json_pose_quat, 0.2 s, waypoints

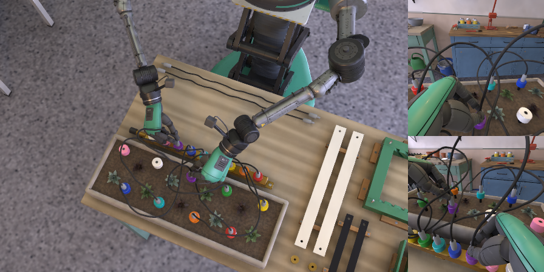R 646 -98 94, 6 61 -79, 100 1 8, 0, tips 16 39 125, 16 55 127, 6 44 67, -10 41 60, -22 40 54. L 737 10 149, 15 -62 -77, -98 -18 -5, 0, tips 16 -38 125, 16 -54 126, 7 -44 68, -10 -41 61, -21 -40 55. Base. Camera 1035 269 1413, -31 -20 -93, -40 92 -7
{"right": {"position": [0.646, -0.098, 0.094], "rotation": [0.203, -0.658, -0.680, -0.253], "gripper": 0.000, "thumb": [0.016, 0.039, 0.125], "index": [0.016, 0.055, 0.127], "middle": [0.006, 0.044, 0.067], "ring": [-0.010, 0.041, 0.060], "little": [-0.022, 0.040, 0.054]}, "left": {"position": [0.737, 0.010, 0.149], "rotation": [0.199, 0.715, -0.610, 0.277], "gripper": 0.000, "thumb": [0.016, -0.038, 0.125], "index": [0.016, -0.054, 0.126], "middle": [0.007, -0.044, 0.068], "ring": [-0.010, -0.041, 0.061], "little": [-0.021, -0.040, 0.055]}, "base": [0.000, 0.000, 0.000]}

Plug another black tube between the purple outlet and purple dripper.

{"right": {"position": [0.647, -0.100, 0.079], "rotation": [0.205, -0.662, -0.679, -0.242], "thumb": [0.016, 0.049, 0.122], "index": [0.019, 0.043, 0.123], "middle": [0.006, 0.044, 0.068], "ring": [-0.010, 0.041, 0.061], "little": [-0.021, 0.040, 0.055]}, "left": {"position": [0.738, 0.010, 0.134], "rotation": [0.199, 0.719, -0.610, 0.266], "thumb": [0.016, -0.046, 0.123], "index": [0.018, -0.042, 0.123], "little": [-0.021, -0.040, 0.054]}}
